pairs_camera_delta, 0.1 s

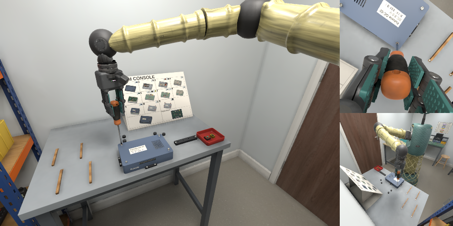R -213 -17 605, -1 89 46, -74 31 -60, 30. Base. Camera 472, 1 -90 -44

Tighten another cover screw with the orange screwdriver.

position x=+1 y=+3 z=+3 rotation rx=-0.3 ry=+23.8 rz=+11.7 grip=-8 | base forward=+0 left=+0 turn_left=+0.0
